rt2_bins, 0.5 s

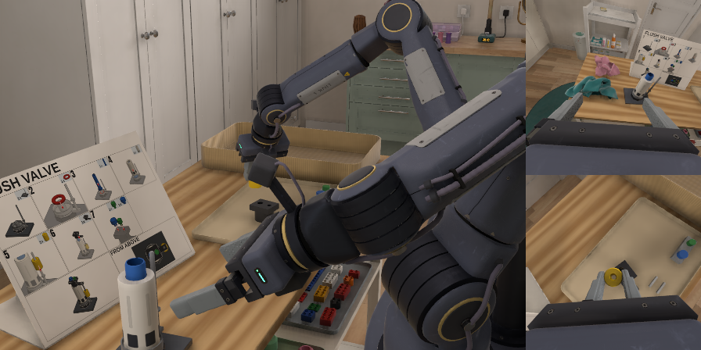R 567 -407 132, 36 -35 -86, -70 -71 0, 30. L 296 356 302, 85 -5 -52, -1 -100 8, 110. Base. Camera -20 947 670, 36 -87 -35, -92 -38 -1

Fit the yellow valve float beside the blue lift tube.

0 124 202 149 127 127 200 208 128 128 128 128 128 128 0 128 128 128
